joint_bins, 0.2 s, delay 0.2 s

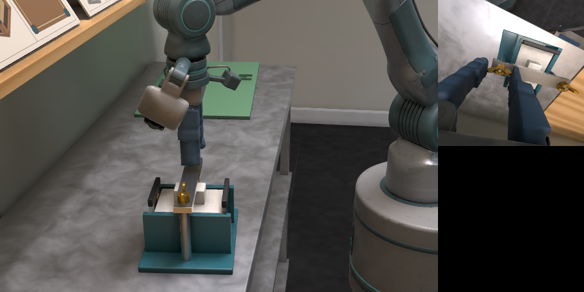R joints -57 25 79 -1 77 36, 346 486 136, 0 -1 -100, -37 93 -1, 43. Torso joints 16. Base. Camera -118 1296 574, 41 -81 -41, -90 -44 -2

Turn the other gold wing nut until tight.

128 128 128 128 128 128 158 128 128 128 128
